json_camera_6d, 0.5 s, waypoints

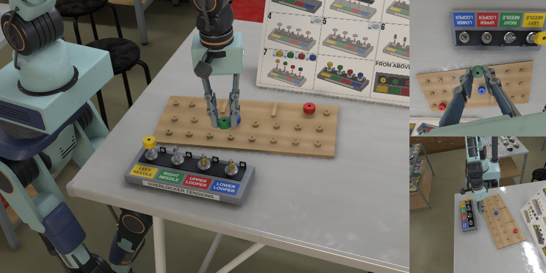R 40 -42 1250, 9 77 63, -99 2 12, 25. Base. Camera 870, -8 -77 -63
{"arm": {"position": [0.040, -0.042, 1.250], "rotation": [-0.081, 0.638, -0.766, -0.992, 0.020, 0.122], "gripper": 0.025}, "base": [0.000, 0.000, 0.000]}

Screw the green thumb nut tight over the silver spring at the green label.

{"arm": {"position": [-0.051, -0.010, 1.230], "rotation": [-0.098, 0.640, -0.762, -0.992, 0.000, 0.128], "gripper": 0.016}, "base": [0.000, 0.000, 0.000]}
